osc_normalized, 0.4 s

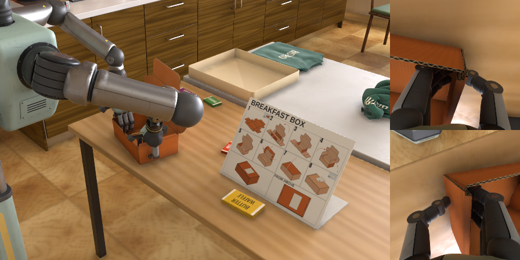R 467 -92 41, 9 36 -93, 21 90 37, 15, tips 0 -16 142, 23 17 146, 0 17 146, -23 17 146. L 518 144 28, -1 -6 -100, 12 99 -6, 7, tips 0 15 142, 23 -7 147, 0 -9 146, -23 -13 144. Base. Camera -434 -1274 1011, 60 62 -51, 72 -70 0

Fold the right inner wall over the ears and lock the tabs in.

[-0.005, 0.007, 0.003, 0.004, 0.000, 0.000, 1.00, 0.000, 0.015, -0.008, 0.000, -0.012, -0.005, 0.000, -0.013, -0.007, 0.000, -0.009, -0.002, -0.001, 0.008, 0.014, 0.000, 0.000, 0.000, 0.53, 0.000, 0.089, 0.017, 0.000, -0.081, -0.004, 0.000, -0.081, 0.002, 0.000, -0.066, 0.009, 0.000, 0.000, 0.000]
